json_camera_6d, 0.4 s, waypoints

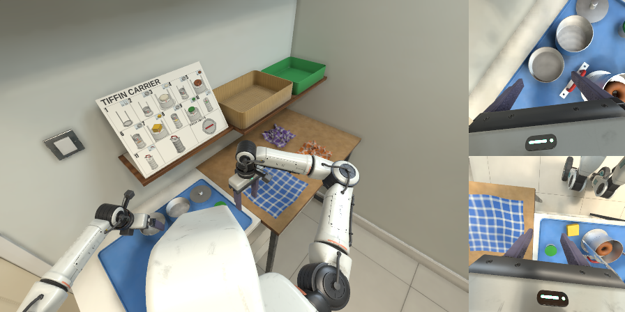R 49 177 852, 5 73 68, -74 49 -47, 74. L -364 296 877, 5 46 89, 100 -5 -3, 128. Base. Camera 900, -5 -73 -69
{"right": {"position": [0.049, 0.177, 0.852], "rotation": [0.673, 0.483, -0.560, -0.739, 0.485, -0.468], "gripper": 0.074}, "left": {"position": [-0.364, 0.296, 0.877], "rotation": [-0.027, -0.889, 0.458, 0.999, -0.046, -0.030], "gripper": 0.128}, "base": [0.000, 0.000, 0.000]}

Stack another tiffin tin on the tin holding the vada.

{"right": {"position": [0.061, 0.179, 0.859], "rotation": [0.722, 0.447, -0.528, -0.690, 0.523, -0.500], "gripper": 0.075}, "left": {"position": [-0.362, 0.295, 0.886], "rotation": [-0.041, -0.894, 0.446, 0.998, -0.053, -0.015], "gripper": 0.128}, "base": [0.000, 0.000, 0.000]}
